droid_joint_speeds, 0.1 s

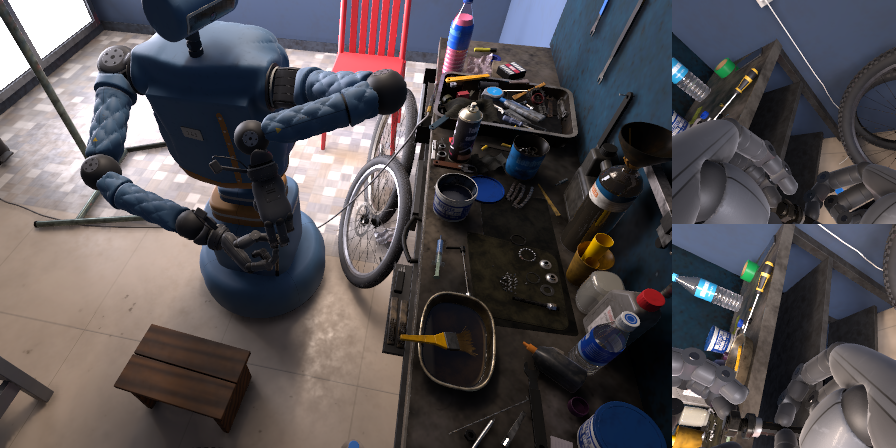R joints 81 -6 -89 71 -87 11 -92, 505 312 87, -42 91 3, 81 39 -44, 0, tips 17 36 108, 24 52 109, 6 45 63, -14 43 56. L joints 145 56 -123 129 74 -89 106, 507 305 141, -1 0 -100, -79 -61 0, 24, tips 16 -27 124, 25 -68 124, 6 -67 124, -13 -40 66. Torso joints 216. Camera 1057 563 876, -63 -13 -76, -20 98 0

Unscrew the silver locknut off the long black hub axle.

[0.00, 0.00, 0.00, 0.00, 0.01, 0.00, -0.01, 1.00, 0.000, 0.000, 0.000, 0.000, 0.000, 0.000, 0.000, 0.000, 0.000, 0.000, 0.000, 0.000, -0.04, 0.74, 0.13, 0.04, 0.00, 0.95, -2.16, 0.75, 0.000, 0.000, 0.000, 0.000, 0.000, 0.000, 0.000, 0.000, 0.000, 0.000, 0.000, 0.000, 0.000]
